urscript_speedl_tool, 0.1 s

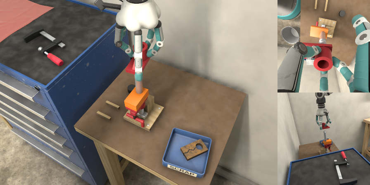R -16 405 490, 0 100 0, 96 0 27, 30, tips 0 -23 146, 89 -29 145, 13 19 146, -14 20 146, -91 -30 144. Base. Camera 1504, -4 76 65, 100 5 0

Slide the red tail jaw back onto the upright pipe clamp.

speedl(in_tool([0.007, -0.026, 0.018, -0.01, 0.04, 0.33]), a=5)
rq_move(229)
set_thumb([0.000, 0.000, 0.000])
set_index([0.000, 0.000, 0.000])
set_middle([0.000, 0.000, 0.000])
set_ring([0.000, 0.000, 0.000])
set_little([0.000, 0.000, 0.000])
set_base([0.000, 0.000, 0.00])
